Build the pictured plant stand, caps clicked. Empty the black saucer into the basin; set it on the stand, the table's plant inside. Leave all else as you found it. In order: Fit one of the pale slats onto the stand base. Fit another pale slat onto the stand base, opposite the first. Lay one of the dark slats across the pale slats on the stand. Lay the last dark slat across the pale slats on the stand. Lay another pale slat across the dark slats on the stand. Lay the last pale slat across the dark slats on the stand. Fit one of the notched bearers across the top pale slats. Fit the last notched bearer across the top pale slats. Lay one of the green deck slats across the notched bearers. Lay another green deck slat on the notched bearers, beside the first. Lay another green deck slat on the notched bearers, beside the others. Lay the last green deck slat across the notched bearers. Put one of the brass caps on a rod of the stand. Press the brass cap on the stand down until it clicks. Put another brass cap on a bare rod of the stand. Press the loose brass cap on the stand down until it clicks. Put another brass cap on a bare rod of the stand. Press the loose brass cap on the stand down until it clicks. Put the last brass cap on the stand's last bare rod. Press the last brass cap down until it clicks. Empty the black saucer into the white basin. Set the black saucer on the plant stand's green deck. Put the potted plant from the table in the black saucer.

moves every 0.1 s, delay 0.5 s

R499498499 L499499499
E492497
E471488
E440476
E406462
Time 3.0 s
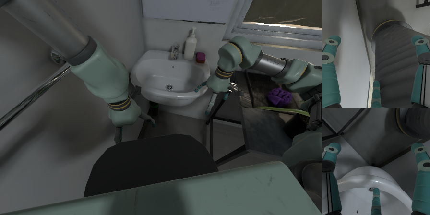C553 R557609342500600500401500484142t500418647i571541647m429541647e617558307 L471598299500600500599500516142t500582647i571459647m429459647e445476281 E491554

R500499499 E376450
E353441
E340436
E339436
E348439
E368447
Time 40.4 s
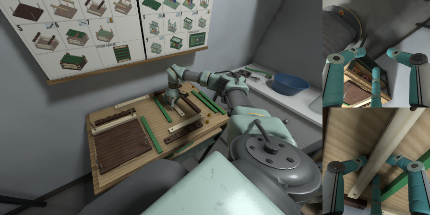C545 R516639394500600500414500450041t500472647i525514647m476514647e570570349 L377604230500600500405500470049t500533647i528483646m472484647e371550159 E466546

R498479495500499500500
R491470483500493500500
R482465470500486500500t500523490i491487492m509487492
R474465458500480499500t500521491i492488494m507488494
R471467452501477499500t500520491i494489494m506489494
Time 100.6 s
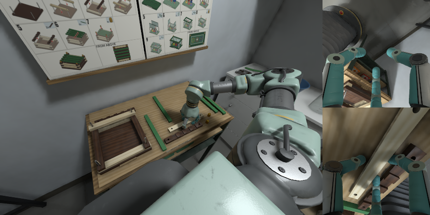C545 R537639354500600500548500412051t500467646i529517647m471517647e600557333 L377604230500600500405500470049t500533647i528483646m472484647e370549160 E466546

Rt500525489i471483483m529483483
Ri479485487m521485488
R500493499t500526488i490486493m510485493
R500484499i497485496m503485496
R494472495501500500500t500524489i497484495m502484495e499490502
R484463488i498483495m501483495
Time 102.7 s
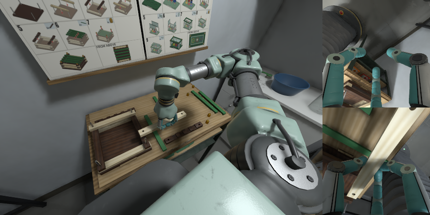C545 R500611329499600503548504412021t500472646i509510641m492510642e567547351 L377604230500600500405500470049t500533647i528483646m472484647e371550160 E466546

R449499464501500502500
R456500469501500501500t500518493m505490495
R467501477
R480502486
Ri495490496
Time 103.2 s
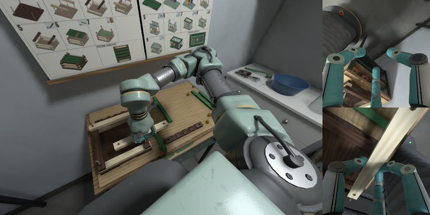C545 R477610314498600505548505412020t500473646i508511641m492511641e533547355 L377604230500600500405500470049t500533647i528483646m472484647e371550159 E466546

hold
hold
hold
hold
R501499499
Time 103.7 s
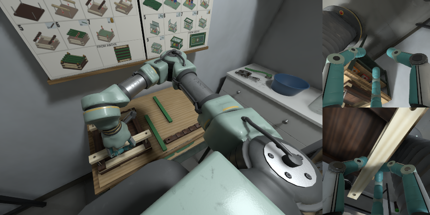C545 R460611302497600506548507413020t500473646i508511641m492511641e510548350 L377604230500600500405501470049t500533647i528483646m472484647e372550160 E466546

Rt500517493m504490496
hold
hold
R503499500
hold
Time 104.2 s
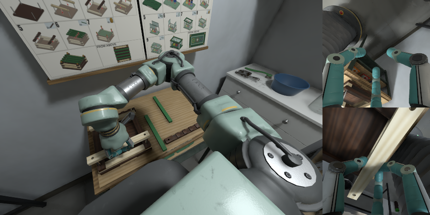C545 R459611302497600506548507413020t500472646i508511641m492511641e508549349 L377604230500600500405500470049t500533647i528483646m472484647e371550160 E466546

hold
hold
R501499499
R501501499
R502503499499501499500
R502504500
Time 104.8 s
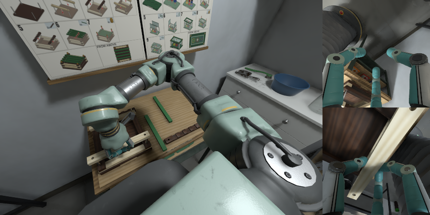C545 R459611302497600506548507413020t500472646i508511641m492511641e509549349 L377604230500600500405500470049t500533647i528483646m472484647e371550160 E466546

R502504500
R502505500
R502505500
R502505500500500500500
R501505500
R501505500
R501505500
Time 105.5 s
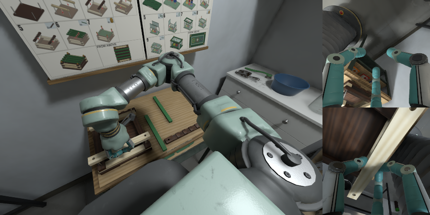C545 R459613302498600505547506412020t500472646i508511641m492511641e509550349 L377604230500600500405500470049t500533647i528483646m472484647e371550160 E466546

hold
hold
hold
R502499499
hold
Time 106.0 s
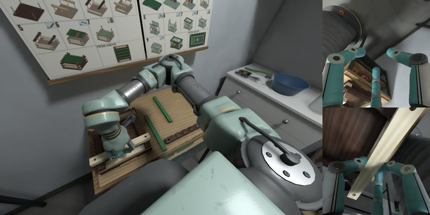C545 R459615302498600505547506412020t500472646i508511641m492511641e509552349 L377604230500600500405500470049t500533647i528483646m472484647e371550160 E466546

hold
R502506500
R502514500499500499500
R502521500
R501522500
R501519499
R501513499
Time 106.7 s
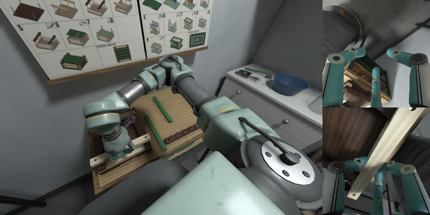C545 R459617302498600505547506412020t500472646i508511641m492511641e509553349 L377604230500600500405500470049t500533647i528483646m472484647e371550160 E466546

hold
R502502500
hold
hold
Rt500509497i498495498m502495498
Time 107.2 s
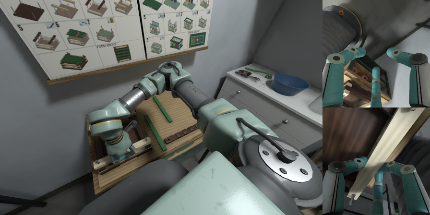C545 R459625302499600504547504412020t500472646i508511641m492511641e509558349 L377604230500600500405500470049t500533647i528483646m472484647e371550160 E466546

Rt500501500i500500501m501500500
Rt500498500i501501500m499501500
Rt500497500i503501500m497501500
Rt500496500i504501500m496501500
Rt500494499i512504502m488504502
Rt500496500i515504504m485504504
Rt500499500i514503504m486503504
R501499499t500502500i510502503m490502503
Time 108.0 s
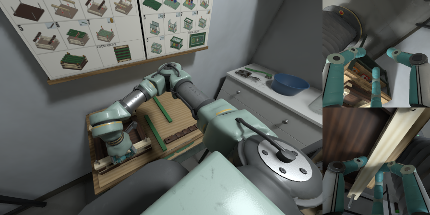C545 R459626302499600505547505412023t500471647i508512642m492512642e509559349 L377604230500600500405500470049t500533647i528483646m472484647e371550160 E466546

Rt500502500
R501495499i503501501m497501501
R501489500
R502481501m498500500
R503475502i501500500
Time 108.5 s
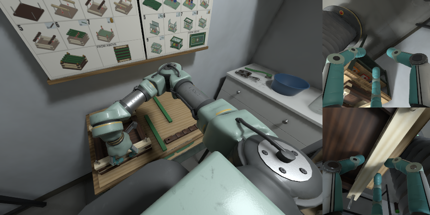C545 R459626302499600504547504412044t500465647i522516645m478516645e509560349 L377604230500600500405500470049t500533647i528483646m472484647e371550160 E466546

R510471510m499500500
R519468522
R530472536499500500500
R537479545
R544488547
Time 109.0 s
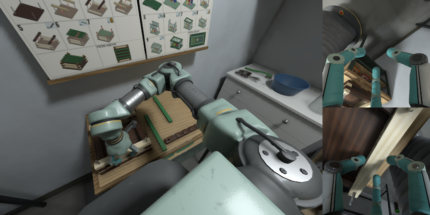C545 R459624302499600504547504412049t500467647i528517647m472517646e509558349 L377604230500600500405500470049t500533647i528483646m472484647e371550160 E466546

R548494546499500500500
R552498542499500499500
R555502538
R557507533499500499500
R559512528
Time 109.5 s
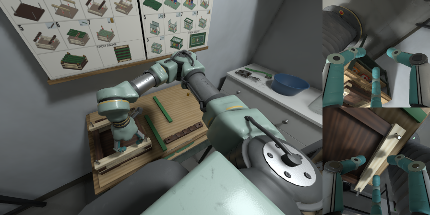C545 R467612312499600504547504412050t500467647i528517647m471517646e523549354 L377604230500600500405501470049t500533647i528483646m472484647e371550160 E466546

R561517522
R562521516499500500500
R562524511
R562524507
R562523503
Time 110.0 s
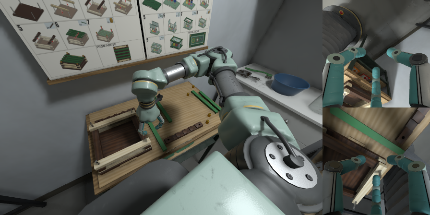C545 R488612329499600502548502412050t500467647i528517647m471517646e553548354 L377604230500600500405501470049t500533647i528483646m472484647e371550159 E466546

R561522501499500499500
R551521499
R535521499
R519517499
hold
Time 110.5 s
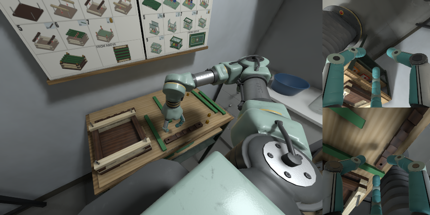C545 R513621337499600500547501412050t500467647i528517647m471517646e582552345 L377604230500600500405500470049t500533647i528483646m472484647e371550159 E466546

hold
hold
hold
hold
hold
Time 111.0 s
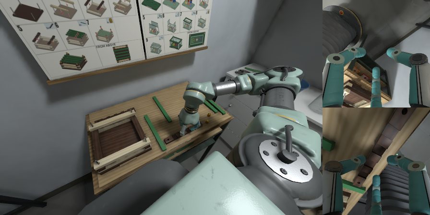C545 R531630337500600499547500412050t500467647i528517647m471517646e600555334 L376604230500600500405500470049t500533647i528483646m472484647e370550160 E466546

R500507499
R500515498501501500500
R500522498
R500521498e495504505
R500514499
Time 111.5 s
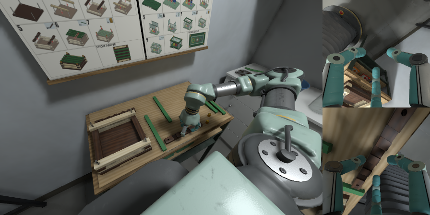C545 R532631337500600500547500412050t500467647i528517647m471517646e600556333 L377604230500600500405500470049t500533647i528483646m472484647e371550160 E466546

hold
hold
hold
hold
hold
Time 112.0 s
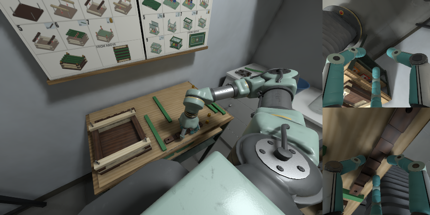C545 R532637337500600500547500412050t500467647i528517647m471517646e599558334 L377604230500600500405500470049t500533647i528483646m472484647e371550160 E466546

hold
R500500500
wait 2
Ri500499500m500499501
hold
Rm499499501
Rt500504500i497498500m503497500
Rt500512500i490494500m510493500
Rt500512500i490494500
R501500500t500504498i493496497m508494497
Rt500510494i485490491m519488490
Rt500519490i477485485m526484484
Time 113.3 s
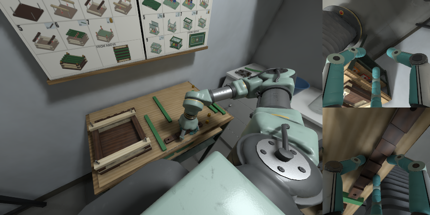C545 R532639337500600500547500412050t500467647i529516647m472517647e598557335 L376604230500600500405500470049t500533647i528483646m472484647e371549160 E466546

R501498500t500522489i480485487m521485487
R500488499t500526488i485485491m514485492
R497477499t500527487i493484494m505485496
R484465499500506501500t500525488i496483495m502484496
R469459499500512501500t500524489i497482494m502483495
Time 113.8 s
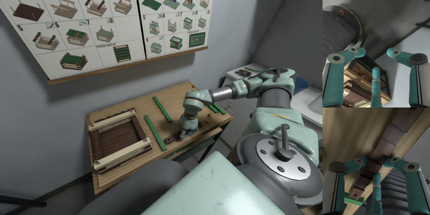C545 R532639337500600500547500412030t500473646i517512644m483513644e598558335 L376604230500600500405500470049t500533647i528483646m472484647e371549160 E466546

R453460499501519501500
R443465499501522500500t500525488i498481494m501483495
R436472498501525500500i499481494m500483496e433491538
R434477496501526500500i500480494m499483496e427493534
R433480494501527500500t500526487i501480494m498482496e425495529
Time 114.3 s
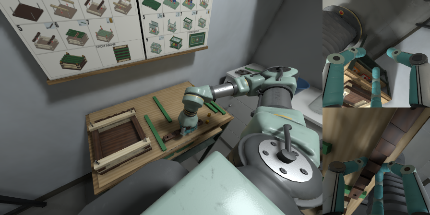C545 R529632337500600500544501410020t500473646i507511641m493511641e598556335 L376604230500600500405500470049t500533647i528483646m472484647e370550160 E466546

R434481492501527500500e423496522
R433481491501527501500i502480495m496482497
R433481490501527501500
R433482489501527501500i502481495m495482496
R434484487501527500500
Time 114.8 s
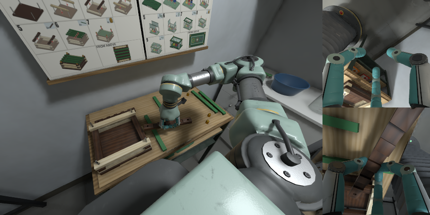C545 R505619336500600502512502401020t500472646i508510641m493510642e576552348 L377604230500600500405500470049t500533647i528483646m472484647e371549159 E466546

R434489484501527500500
R435493481501527500500
R435497478501527500500t500526489i487488490m514488489
R435497477501528500500
R436498475501528500500
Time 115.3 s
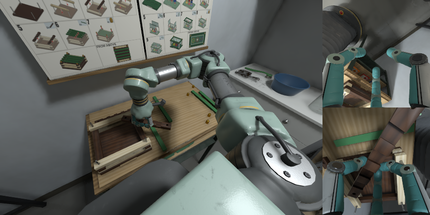C545 R476612333501600503473503404020t500471646i509509642m491509642e545551355 L377604230500600500405500470049t500533647i528483646m472484647e371550159 E466546

R437498474501527500500
R438498473501526500500
R442498474501525500500
R453500479501520500500t500523489i490486490m510486490
R468502485500515500500
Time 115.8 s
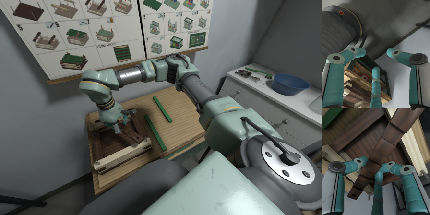C545 R448610325504600504438505422019t500473646i506511641m494511641e514552351 L377604230500600500405500470049t500533647i528483646m472484647e371550159 E466546

R484501492
R494500497
hold
hold
hold
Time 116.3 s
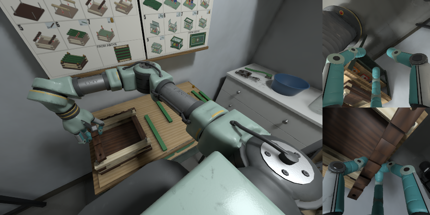C545 R424610314506600503415507448019t500473646i506511641m494511641e488553338 L377604230500600500405500470049t500533647i528483646m472484647e372550160 E466546

Rt500524489i491485491m510485491
hold
hold
R503498500
hold
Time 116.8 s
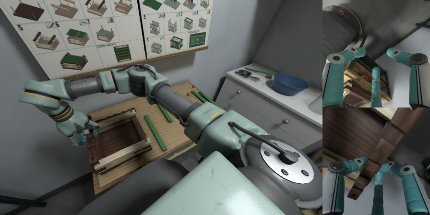C545 R421611313506600502412507453019t500473646i506511641m494511641e484554335 L377604230500600500405500470049t500533647i528483646m472484647e371549160 E466546

R503498500
hold
hold
R502500500
R501502500m509484491
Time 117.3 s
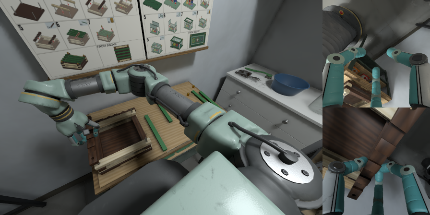C545 R421611313506600503412507452019t500473646i506511641m494511641e484554335 L377604230500600500405501470049t500533647i528483646m472484647e372549160 E466546

R501504501501500500500
R501504501
R501504501i490487491m511486491
R501505500
R501505500
R502505500
R502504500
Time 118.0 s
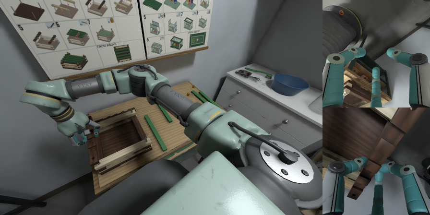C545 R421611313506600503412507452019t500473646i506511641m494511641e484555335 L377604230500600500405500470049t500533647i528483646m472484647e371549160 E466546

R502505499
R501505499
R501505499
R501503500
R502501500
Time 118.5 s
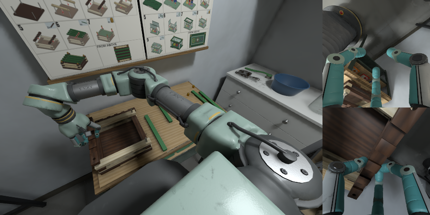C545 R421614314506600503412507452019t500473646i506511641m494511641e484556335 L377604230500600500405500470049t500533647i528483646m472484647e372549160 E466546

hold
hold
R502499499
hold
R502500499
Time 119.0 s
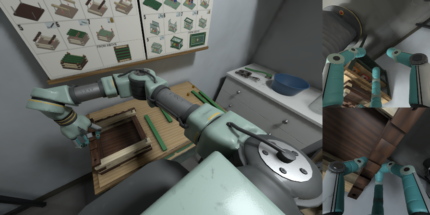C545 R421616314506600503412507452019t500473646i506511641m494511641e484558335 L377604230500600500405500470049t500533647i528483646m472484647e371549160 E466546

R502505500500501501500
R502511500
R502513500
R501512500
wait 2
R502500499
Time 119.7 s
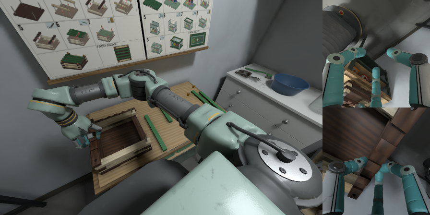C545 R421617314506600503412507453019t500473646i506511641m494511641e484559335 L377604230500600500405500470049t500533647i528483646m472484647e372550160 E466546

hold
hold
hold
R501499500
hold
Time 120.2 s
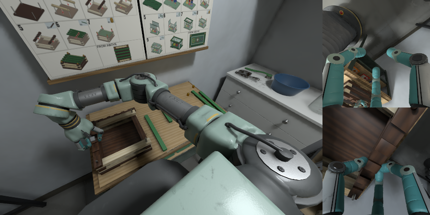C545 R421622314505600503412506453019t500473646i506511641m494511641e484562335 L377604230500600500405500470049t500533647i528483646m472484647e371549160 E466546

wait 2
Rt500515494i494492495m507492495
Rt500503499i499498499m501498499
Rt500499500i501501500m499501500
Rt500497500i502501500m498501500
Rt500497500i503501500m497501500
Rt500494500i509504502m491504502
Rt500493500i514504504m485504504
Rt500497500i515503504m484503504
Rt500501500i512502503m487502503
Rt500503500i508501502m492501502
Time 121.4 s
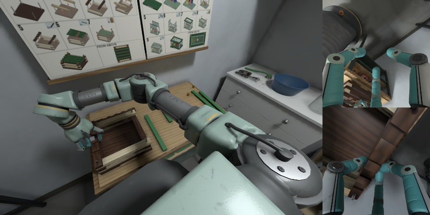C545 R421622314505600503412506453023t500471646i508513641m493513641e484562335 L377604230500600500405500470049t500533647i528483646m472484647e371549160 E466546

R502496500
R502490500i503500501m497500501
R503483501
R503477503500498501500
R504476509500493500500
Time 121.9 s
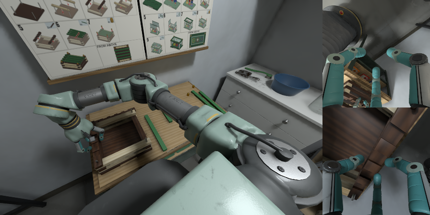C545 R421622314505600503412506453045t500465646i523516645m476516645e484562335 L377604230500600500405500470049t500533647i528483646m472484647e371549160 E466546

R505480520501482500500
R507486531501471499500
R508491540502463499500
R509494545502460499500
R509495546502459499500
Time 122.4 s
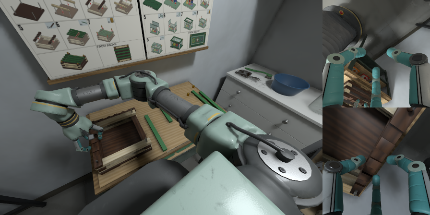C545 R421618314505600503412506453049t500467646i528516646m472516646e485559335 L377604230500600500405500470049t500533647i528483646m472484647e372549160 E466546

R509497546502459499500
R509500545502459499500
R510504546502459499500
R510507546503459499500
R510510547503459500500
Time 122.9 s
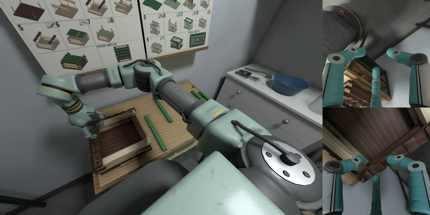C545 R423612327504600507437508423050t500467646i528516647m472516646e489551339 L377604230500600500405500470049t500533647i528483646m472484647e371549160 E466546

R509513546503459500500
R509519543502461500500
R508529537502466500500
R507537528502475501500
R504537517501484501500
